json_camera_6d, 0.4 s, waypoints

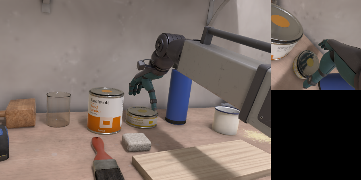R 22 39 764, -5 95 30, -49 -28 82, 93, tips 15 -26 114, 21 119 109, 4 121 113, -13 121 109, -29 116 87. Camera 272, 10 -97 -21
{"arm": {"position": [0.022, 0.039, 0.764], "rotation": [-0.870, 0.106, -0.482, -0.491, -0.282, 0.824], "gripper": 0.093, "thumb": [0.015, -0.026, 0.114], "index": [0.021, 0.119, 0.109], "middle": [0.004, 0.121, 0.113], "ring": [-0.013, 0.121, 0.109], "little": [-0.029, 0.116, 0.087]}}

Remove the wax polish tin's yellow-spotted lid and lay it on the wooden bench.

{"arm": {"position": [0.020, 0.073, 0.771], "rotation": [-0.870, 0.106, -0.482, -0.491, -0.282, 0.824], "gripper": 0.093, "thumb": [0.015, -0.023, 0.115], "index": [0.021, 0.115, 0.112], "middle": [0.004, 0.117, 0.115], "ring": [-0.013, 0.120, 0.111], "little": [-0.029, 0.114, 0.089]}}
